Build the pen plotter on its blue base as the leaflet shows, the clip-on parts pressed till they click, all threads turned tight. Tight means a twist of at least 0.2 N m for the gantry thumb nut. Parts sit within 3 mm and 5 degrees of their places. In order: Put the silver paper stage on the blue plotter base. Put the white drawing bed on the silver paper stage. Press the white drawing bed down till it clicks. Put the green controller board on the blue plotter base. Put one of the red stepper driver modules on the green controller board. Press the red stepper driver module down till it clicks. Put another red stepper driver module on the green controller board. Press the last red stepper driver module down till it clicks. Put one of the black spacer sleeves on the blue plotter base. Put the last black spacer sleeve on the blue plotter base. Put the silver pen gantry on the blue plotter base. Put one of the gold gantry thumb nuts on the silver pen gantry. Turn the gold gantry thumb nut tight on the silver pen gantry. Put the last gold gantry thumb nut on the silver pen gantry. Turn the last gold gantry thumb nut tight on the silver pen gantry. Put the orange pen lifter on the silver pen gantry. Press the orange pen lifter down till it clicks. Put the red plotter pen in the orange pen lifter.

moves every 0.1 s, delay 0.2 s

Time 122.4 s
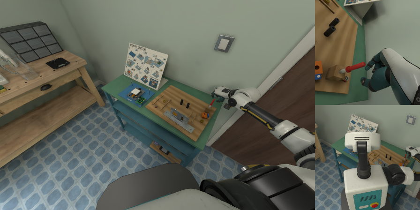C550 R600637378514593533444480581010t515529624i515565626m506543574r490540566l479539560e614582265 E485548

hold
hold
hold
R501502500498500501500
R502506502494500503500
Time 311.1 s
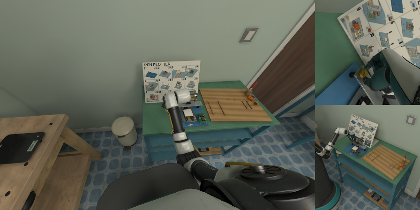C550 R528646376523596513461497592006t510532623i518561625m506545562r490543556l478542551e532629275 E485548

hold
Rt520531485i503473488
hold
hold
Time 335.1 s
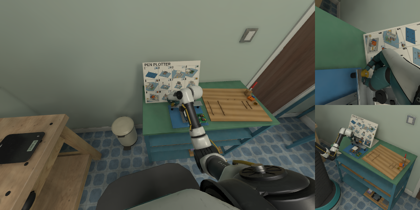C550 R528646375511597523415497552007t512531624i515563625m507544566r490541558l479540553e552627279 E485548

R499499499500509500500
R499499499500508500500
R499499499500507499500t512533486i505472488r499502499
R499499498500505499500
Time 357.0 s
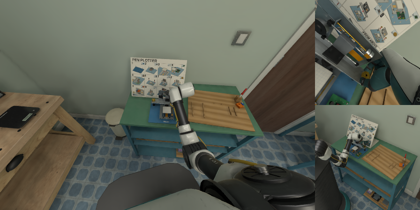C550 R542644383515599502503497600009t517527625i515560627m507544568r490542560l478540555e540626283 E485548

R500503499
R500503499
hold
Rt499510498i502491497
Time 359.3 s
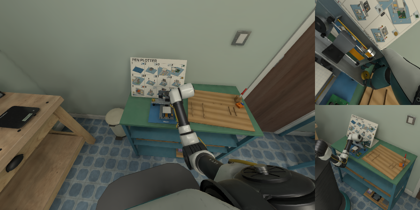C550 R542645383515599503503496600011t506528626i526562628m507544574r490542567l478540560e540626283 E485548

Ri497487496
Rt505501500i497497499
Rt502498500i498502500
Rt501495500i499504500
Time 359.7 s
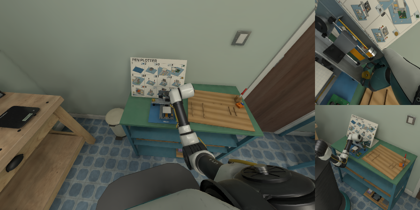C550 R542646383515599503503496600010t515527625i517560627m507544575r490542567l478540560e540626283 E485548

Rt499496500i501503500
Rt494498500i507501500
Rt488503500i512498500
Rt486506500i513495500
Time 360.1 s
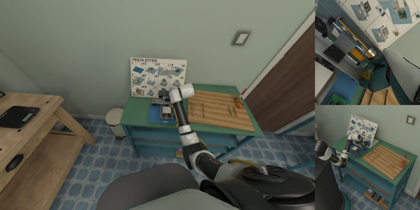C550 R542646383514599503503497600016t517523625i516563627m507544575r490542567l478540560e540626283 E485548

Rt491507499i509493499
Rt498509499i501489498
Rt505511499i494485497
Rt508513499i491482496
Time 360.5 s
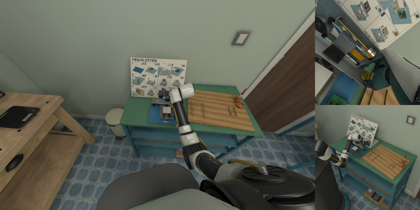C550 R542645383514599503503496600012t502527625i531564628m507544575r490542567l478540560e540626283 E485548

Rt510510499i492484496
Ri493485496
Rt510509499i493487497
R499499499t511509499
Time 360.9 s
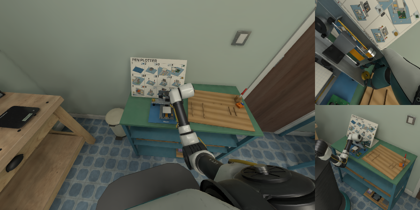C550 R542645383515599503503496600009t503528625i529560628m507544575r490542567l478540560e540626283 E485548

Rt512509498i495494497
Rt513510498i495493497
Ri494492497
Rt510511497
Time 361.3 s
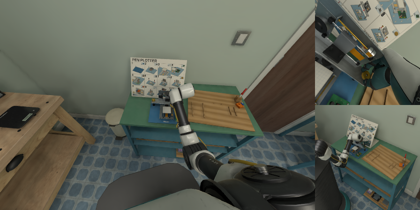C550 R542645383514599503503497600008t506528625i524556627m507544575r490542567l478540560e540626283 E485548

Rt508511497i497490497
Rt503509498i499491498
Rt501502499i499498499
Rt501496500i500503500
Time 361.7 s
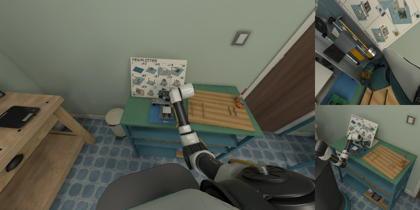C550 R542646383514599503503497600010t516527625i517560627m507544575r490542567l478540560e540626283 E485548

Rt501496500i500504500
Rt501497500i500504500
Ri499504500
Ri499504500
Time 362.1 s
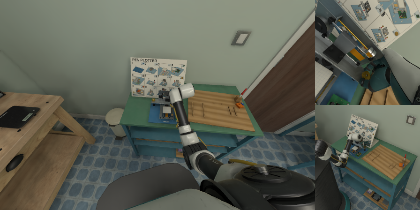C550 R542646383514599503503497600013t517524625i516560628m507544575r490542567l478540560e540626283 E485548

Ri500501500
Rt499501500i500502500
Rt498503499i500501498m500499499r500499500l501499499
Ri499508498
Ri499508497
Rt499499500i499510497
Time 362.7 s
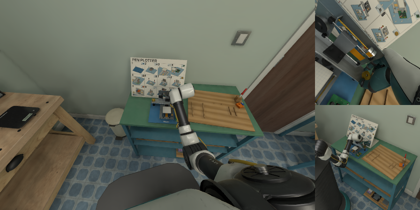C550 R542646383514599503503497600014t516524625i516562627m507544575r490541567l479540560e540626283 E485548

R499499499i500505499
Ri500502500
R499499499i500499501
R499499499
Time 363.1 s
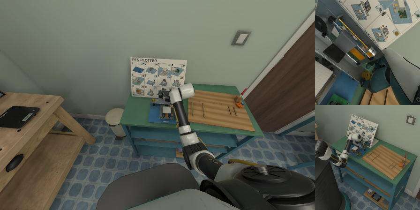C550 R542646383515599503503497600018t515524624i515571624m507544574r490541566l479539559e540626283 E485548

hold
R499500499
Rt500501500
hold
R499498499
hold
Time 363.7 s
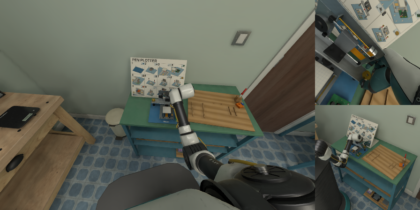C550 R542646383514599503503497600019t515523624i515570625m507543574r490541566l479539559e540626283 E485548

hold
Rt501502500
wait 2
Rt500501500i500496500
hold
Ri500496500
Ri500496500
Ri500496500
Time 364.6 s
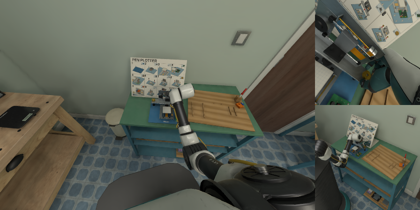C550 R542646383514599503503497600017t515523625i515567625m507543574r490541566l479539559e540626283 E485548

R500498499i500496500
hold
R500499499500500500500t501507499i501496499r500500499
R500500499t501511497i501491497m500500497r500500497l500500498
Rt501509498i501493498
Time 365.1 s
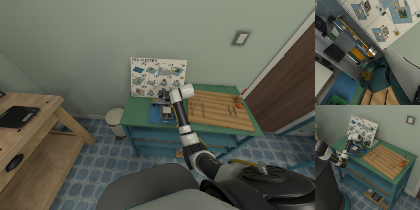C550 R542646383514599503503497600016t515523625i515564626m507543574r490541566l479539559e540626283 E485548

R499501499i501493498m500500497r500500497l500500497
Rt501510498i501492498m500500497r500500497
Rt501509498i501493498m500500497l501501498
Rm500500497r500501498l500501498
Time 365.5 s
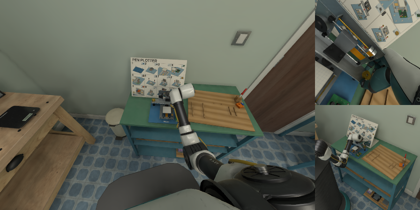C550 R542646383514599503503497600015t515524624i515564625m507544571r490540563l479539557e541626283 E485548

R500500499
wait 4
Rt501510498i501492497m500500499r500500499
Rt501512498i501490497m500500498r500501498l501500499
Rt501510498i501492498
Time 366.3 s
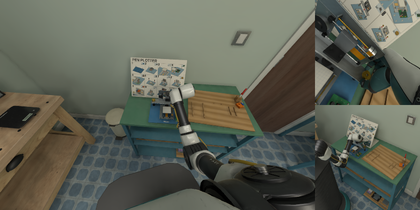C550 R542646383514599503503497600015t515524624i515564625m507544568r490541561l478540555e541626283 E485548

R499501499t501508499i501496500
hold
Ri501496499m499500501r500499501
hold
R499501499500503500500
R500501499501509500500
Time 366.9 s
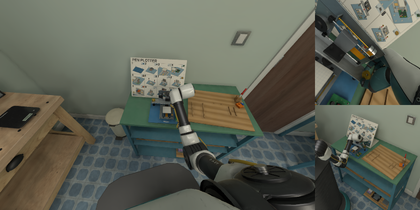C550 R542646383514599503503497600012t515525624i516561625m506544566r490542560l479540554e541626283 E485548

R500500499502514500500
R499500499503516500500
R499500500503516500500t503508498i500494498
R500500499502516500500t503510498i500493498m500500499r500501499
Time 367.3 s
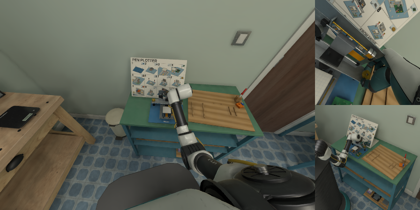C550 R543646383514599503517495598012t513526624i516561625m506544567r490541560l479540554e538626283 E485548

R500500499502516500500t503513497i501491497r500501498l500501499
R499500499503516500500t504514497i501489497m500501498
R499500499503516500500t505515497i502488497m500501498r499501498l500501498
R499498499499495500500
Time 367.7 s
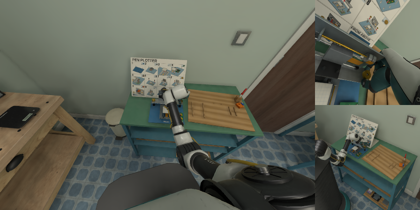C550 R543646383514599503539492592013t510525624i516561625m506544566r490542559l479541553e533626283 E485548

Rt508515497m500500498r500501498
hold
hold
hold
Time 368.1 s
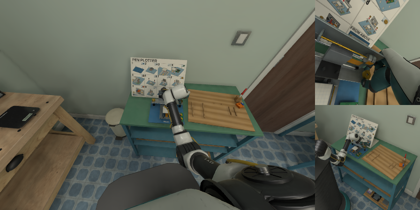C550 R543646383514599502537493593013t511525624i517561625m506545564r490543557l478541552e533625283 E485548

R499498499500500500500t503509498i500494498
Rt500501500i500499500
Rt500498500i500502500
Rt500496500i500504500
Rt500495500i500505500
hold
Ri500502500
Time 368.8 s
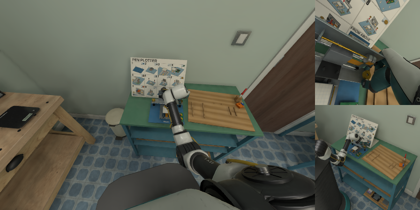C550 R542646383514599502537493593015t511524624i517563625m506545563r490543556l478541551e533625283 E485548

Rt501500500i500502500m500500501r500499501l500500501
Rt502503500i499502500m500499505r500498503
Rt503503500m500500506r500497504l501498506
Rt503503500m500500506r500499506l501498505
Rm500500505
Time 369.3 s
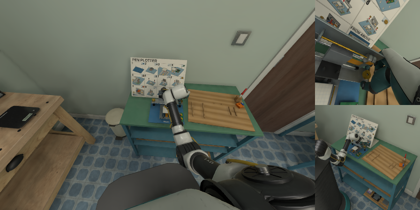C550 R543646383514599502537493593021t511521624i516568626m506544565r490542558l478541552e533625283 E485548

Rl500500502
Rt502501500l500500501
R499498499500499500500
hold
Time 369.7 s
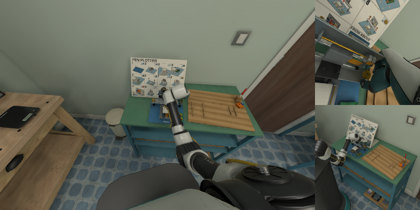C550 R543646383514599502537493593018t514523624i516569626m506544572r490541563l479540557e533625283 E485548

R500499499500499500500
hold
hold
Rt500501500
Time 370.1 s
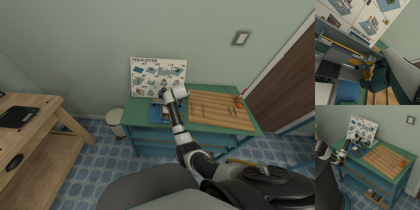C550 R543646383514599502535493593018t515523624i516569626m506544572r490541563l479539558e533625283 E485548

R499498499
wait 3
Ri499495500m500500502r500499503l500500502
hold
Ri500494500m500500502
Ri501494500
Ri501494500
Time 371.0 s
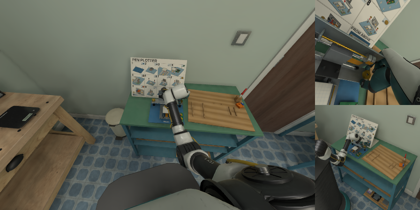C550 R542646383514599502535493593016t515523625i515565626m506543574r490540566l479539559e533625283 E485548

Rt500502500i500498500
Rt501506499i501494498m500500499r500500499l500500499
R499499498t501511497i501490496m500500497r500500497l500500497
Rt501515496i502487495l501500497
Rm500500497r500500497
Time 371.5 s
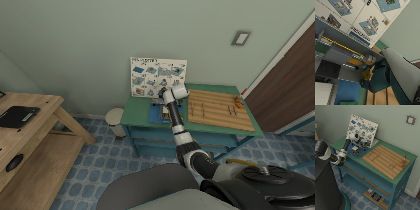C550 R542646383514599502535493593014t515524625i516562626m506544574r490540566l478539559e533625283 E485548

Ri502487496m500500497r500500497l501501498
Rt502514497m500500497r500500497l500500498
Rm500500497r500500497l500500498
R500499499m500500497r500500497l500500498
Rm500500497l500501498
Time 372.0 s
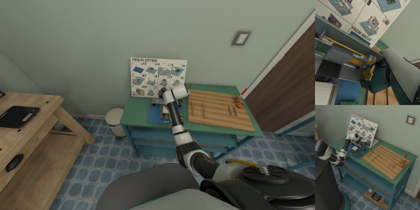C550 R542646383514599502535493593013t514524624i516561625m506544569r491540562l479540556e533625283 E485548

R500500499m500500497r500501497l500501498
hold
Rm500500497l500501498
Rm500501498r499501499
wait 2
Rr500502499
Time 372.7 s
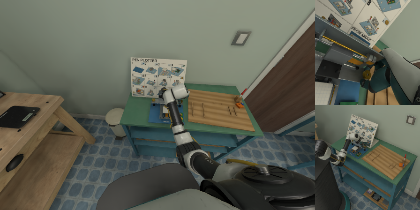C550 R542646383514599502535493593014t514524624i516561625m507544563r490541557l478542551e533625284 E485548

hold
R500500499500500500500
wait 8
R500500499500502500500
R500500499501506500500
R500500498501509500500
R500500498502511500500
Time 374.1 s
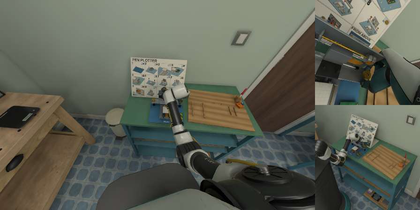C550 R543646383513599501536494593014t514524624i516561625m507545563r490543556l478542551e533625284 E485548

R499500498502512500500
R499500498502511500500
R499500499502511500500t507514497
R499500499502511500500
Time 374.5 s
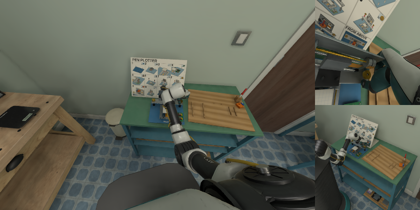C550 R543646383513599501549492587014t511524624i516561626m507545563r490543556l478542551e531624285 E485548

R499500499502512500500t506514497
R498500499502512500500
R499498499500496500500
R499498499499491500500
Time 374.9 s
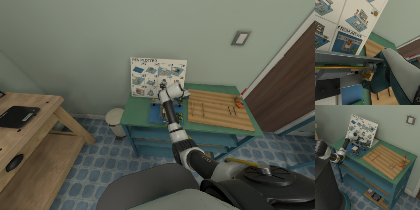C550 R543646383513599502562490578014t509524624i516561625m507545563r490543556l478542551e528623286 E485548

hold
hold
Rt505514497
R499498499500500500500t503507499i501494498
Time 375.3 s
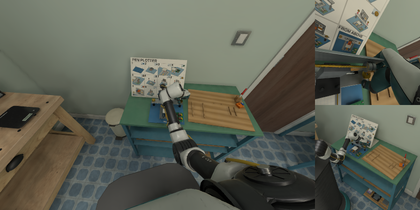C550 R543646383513599501559491580015t510524624i516561625m507545563r490543556l478542551e529624286 E485548

Rt501500500i500499500
Rt500498500i500502500
Rt500495500i499504500
Ri500504500
hold
Ri500501500
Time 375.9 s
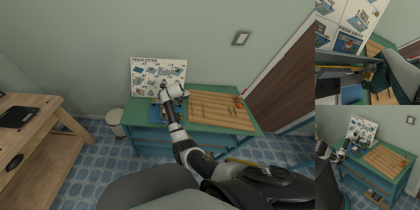C550 R543646383513599501559492580019t509521624i515564626m507545563r490543556l478542551e529623286 E485548

Rt502502500i500503500m500499503r500499502l500499501
Rt504504500m500499507r500499504l500499503
Rm500498507r500499503l500499503
Rt503504501m500500506
Rt503503501m500500502r500500502l500500502
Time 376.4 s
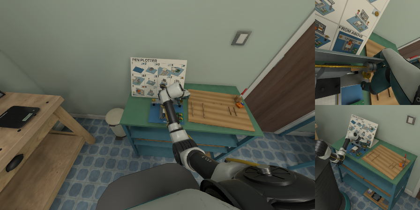C550 R543646383513599501559491580021t511520624i516568626m507544566r490542558l478541552e529624286 E485548

Rt503503500m500501501
hold
R499498499t503503499r500500502l500500502
hold
Rt503504500l501500501
Rr500499501l501499501
